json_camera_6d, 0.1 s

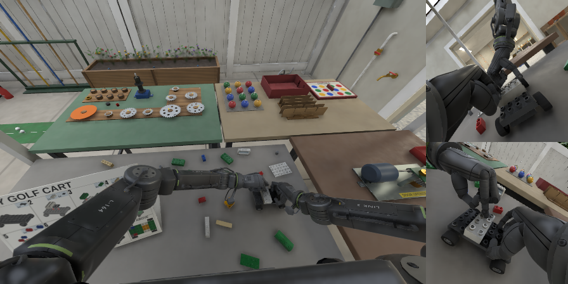R 259 229 649, -28 59 76, -10 -80 59, 16, tips 15 20 89, 14 59 92, 6 38 53, -9 36 47, -18 35 43. L 216 204 641, 64 54 55, -77 46 44, 0, tips 18 -37 67, 14 -43 105, 5 -37 63, -8 -34 56, -19 -32 50. Base. Head -4 49. Camera 1433, 0 -66 -75
{"right": {"position": [0.259, 0.229, 0.649], "rotation": [-0.956, -0.093, -0.280, -0.095, -0.800, 0.592], "gripper": 0.016, "thumb": [0.015, 0.020, 0.089], "index": [0.014, 0.059, 0.092], "middle": [0.006, 0.038, 0.053], "ring": [-0.009, 0.036, 0.047], "little": [-0.018, 0.035, 0.043]}, "left": {"position": [0.216, 0.204, 0.641], "rotation": [0.016, 0.706, -0.708, -0.770, 0.460, 0.443], "gripper": 0.000, "thumb": [0.018, -0.037, 0.067], "index": [0.014, -0.043, 0.105], "middle": [0.005, -0.037, 0.063], "ring": [-0.008, -0.034, 0.056], "little": [-0.019, -0.032, 0.050]}, "base": [0.000, 0.000, 0.000], "head": [-0.074, 0.852]}

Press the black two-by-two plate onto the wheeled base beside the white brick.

{"right": {"position": [0.258, 0.236, 0.658], "rotation": [-0.956, -0.093, -0.279, -0.094, -0.803, 0.589], "gripper": 0.001, "thumb": [0.016, 0.033, 0.086], "index": [0.017, 0.042, 0.084], "middle": [0.006, 0.038, 0.052], "ring": [-0.009, 0.035, 0.047], "little": [-0.018, 0.034, 0.044]}, "left": {"position": [0.218, 0.207, 0.643], "rotation": [0.013, 0.704, -0.710, -0.771, 0.459, 0.441], "gripper": 0.000, "thumb": [0.019, -0.038, 0.068], "index": [0.013, -0.045, 0.105], "middle": [0.005, -0.036, 0.063], "ring": [-0.008, -0.034, 0.056], "little": [-0.019, -0.032, 0.050]}, "base": [0.000, 0.000, 0.000], "head": [-0.074, 0.852]}
